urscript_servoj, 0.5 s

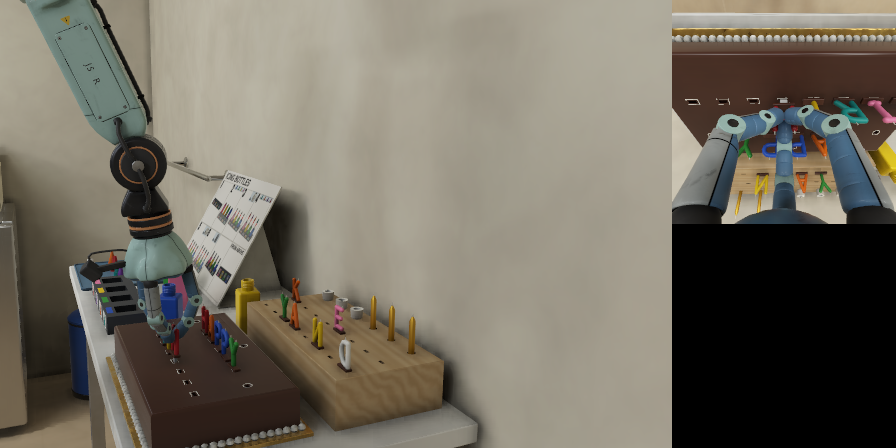R joints 4 12 140 8 16 -72, 341 -13 113, 14 3 -99, 49 87 9, 3, tips 0 -9 145, 8 4 145, -9 6 146. Torso joints 315. Base. Camera 175 -924 433, 42 89 -17, 91 -42 2
servoj([0.0615, 0.2035, 2.4401, 0.1427, 0.2803, -1.2500])
rq_move(250)
set_thumb([0.000, -0.009, 0.145])
set_index([0.008, 0.004, 0.145])
set_middle([-0.009, 0.006, 0.146])
set_torso([0.315])
set_base([0.000, 0.000, 0.0000])

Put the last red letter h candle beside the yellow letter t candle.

servoj([0.0613, 0.2357, 2.4447, 0.1628, 0.2440, -1.2717])
rq_move(246)
set_thumb([0.000, -0.011, 0.146])
set_index([0.010, 0.006, 0.145])
set_middle([-0.010, 0.007, 0.146])
set_base([0.000, 0.000, -0.0001])
